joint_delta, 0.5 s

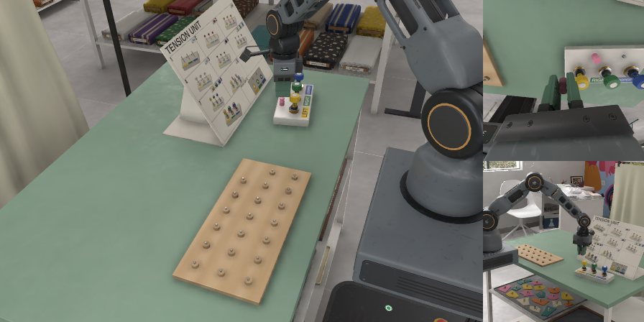R joints 36 44 89 1 47 -58, 477 -298 116, 0 1 -100, 37 -93 -1, 14. Torso joints 496. Base. Camera 153 664 701, 33 -70 -63, -92 -40 -4

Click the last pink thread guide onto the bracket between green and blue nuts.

R567696152493646514494 B500500500
